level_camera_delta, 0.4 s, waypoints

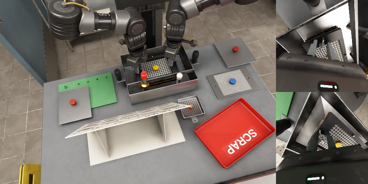R -65 779 590, 0 100 0, 46 0 89, 28. L 101 781 626, 0 100 0, -41 0 -91, 32. Base. Camera 865, -8 86 50, 100 9 0

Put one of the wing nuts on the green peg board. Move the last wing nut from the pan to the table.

R500500500500500500472 L500500500500500500468 B500500500
